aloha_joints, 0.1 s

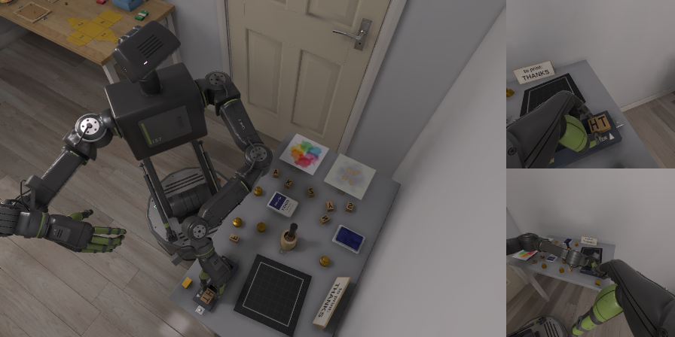R joints 67 56 -16 97 -69 101 -153, 403 -256 294, -32 51 -80, 85 53 0, 96, tips 15 -12 123, 21 106 124, 4 106 125, -13 107 122, -28 104 102. L joints 82 4 -90 73 -141 74 -64, 624 -75 35, 24 -37 -90, -85 -52 -1, 15, tips 15 -26 124, 15 -66 125, 7 -45 62, -10 -43 56, -22 -42 51. Torso joints 303. Base. Camera 895 -55 1113, -49 23 -84, 44 90 0
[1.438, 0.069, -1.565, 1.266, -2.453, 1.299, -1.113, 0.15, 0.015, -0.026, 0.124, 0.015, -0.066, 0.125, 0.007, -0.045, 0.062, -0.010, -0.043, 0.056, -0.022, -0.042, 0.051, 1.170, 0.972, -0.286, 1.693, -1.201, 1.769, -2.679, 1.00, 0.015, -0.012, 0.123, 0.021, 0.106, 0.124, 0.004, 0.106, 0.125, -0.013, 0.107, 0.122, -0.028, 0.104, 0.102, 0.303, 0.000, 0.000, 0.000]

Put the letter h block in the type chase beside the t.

[1.438, 0.070, -1.565, 1.267, -2.455, 1.299, -1.112, 0.00, 0.015, -0.032, 0.123, 0.016, -0.059, 0.123, 0.007, -0.044, 0.063, -0.011, -0.043, 0.055, -0.021, -0.041, 0.051, 1.170, 0.971, -0.286, 1.693, -1.201, 1.769, -2.679, 1.00, 0.015, -0.012, 0.123, 0.021, 0.106, 0.124, 0.004, 0.106, 0.125, -0.013, 0.107, 0.122, -0.028, 0.104, 0.102, 0.303, 0.000, 0.000, 0.000]
